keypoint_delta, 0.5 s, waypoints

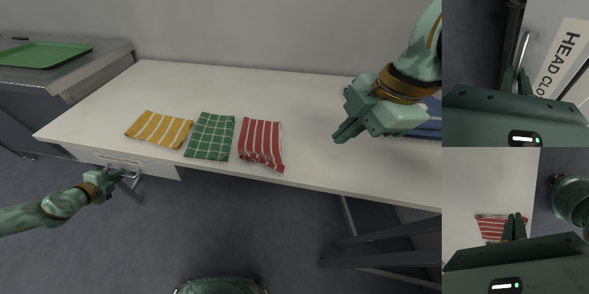R 274 243 234, -1 99 13, 1 13 -99, 2. L -394 515 295, 17 54 82, 11 -84 53, 12. Base. Head 0 50. Camera 1193, 0 77 64, 100 0 0

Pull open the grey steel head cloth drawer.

R500500500500500504501501495 L497499488498509494501490506 B500500500
